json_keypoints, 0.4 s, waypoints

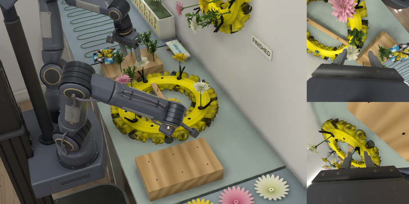R 409 -270 104, 19 64 -74, -74 -41 -54, 37. L 376 106 189, 11 7 -99, -51 86 0, 66. Base. Camera 59 -1425 1136, 19 77 -61, 94 -31 -10
{"right": {"points": [386.3, -346.7, 192.8, 429.6, -258.0, 119.0, 388.1, -281.1, 88.4]}, "left": {"points": [361.8, 97.3, 308.1, 353.3, 143.0, 189.4, 397.8, 68.9, 189.1]}, "base": [0.0, 0.0, 0.000]}

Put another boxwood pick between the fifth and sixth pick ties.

{"right": {"points": [386.4, -346.4, 192.9, 429.7, -257.7, 119.0, 388.2, -280.9, 88.5]}, "left": {"points": [470.3, 213.4, 304.8, 456.3, 257.3, 185.9, 510.7, 190.1, 186.1]}}
